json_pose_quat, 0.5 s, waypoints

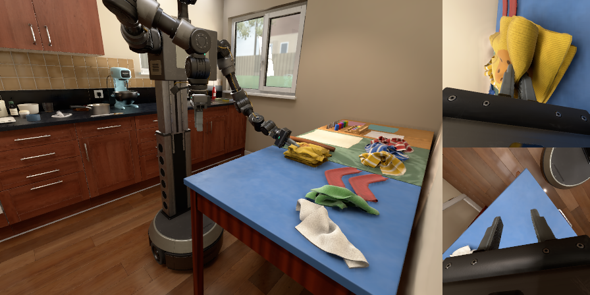R 494 -251 1083, 0 0 -100, -87 49 0, 50. L 617 337 898, 93 0 -36, -36 1 -93, 8. Base. Camera 1112 -723 1266, -68 66 -33, 69 72 2
{"right": {"position": [0.494, -0.251, 1.083], "rotation": [0.001, 0.504, -0.864, 0.002], "gripper": 0.050}, "left": {"position": [0.617, 0.337, 0.898], "rotation": [0.405, -0.580, 0.585, -0.398], "gripper": 0.008}, "base": [0.000, 0.000, 0.000]}

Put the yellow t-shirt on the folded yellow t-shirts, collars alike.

{"right": {"position": [0.495, -0.251, 1.083]}, "left": {"position": [0.609, 0.336, 0.895], "rotation": [0.412, -0.575, 0.580, -0.404], "gripper": 0.007}}
